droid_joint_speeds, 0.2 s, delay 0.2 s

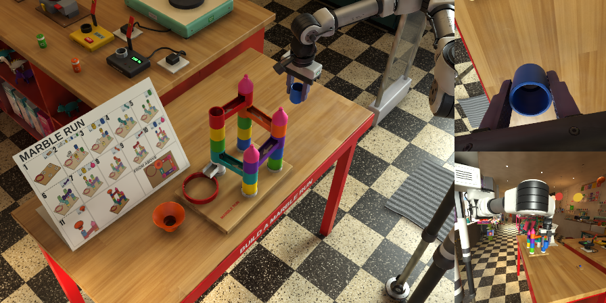R joints 74 97 -96 121 -87 81 -30, 643 -103 177, 1 0 -100, 97 -23 1, 41. Torso joints 674. Base. Camera 317 968 1145, 31 -59 -74, -89 -46 0

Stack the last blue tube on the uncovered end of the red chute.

[-0.47, 0.24, 0.34, -0.13, 0.39, 0.19, 0.38, 0.71, 0.000, 0.000, 0.000, 0.00]
